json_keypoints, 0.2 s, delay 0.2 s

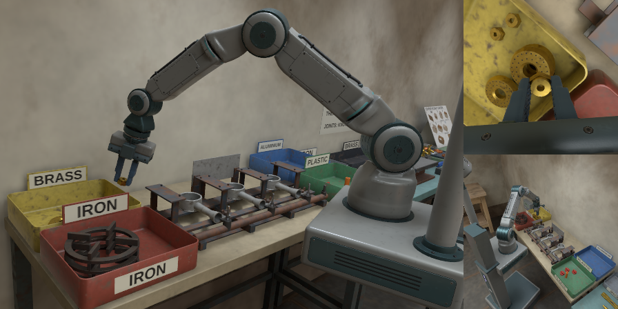R 690 197 100, 24 7 -97, -87 -42 -25, 23. Base. Camera -30 960 470, 44 -86 -26, -87 -48 9
{"arm": {"points": [660.8, 188.9, 216.1, 708.5, 206.1, 105.3, 671.0, 188.2, 94.6]}, "base": [0.0, 0.0, 0.000]}

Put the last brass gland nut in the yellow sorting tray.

{"arm": {"points": [748.7, 221.9, 194.9, 798.3, 235.3, 85.9, 780.0, 231.2, 79.0]}}
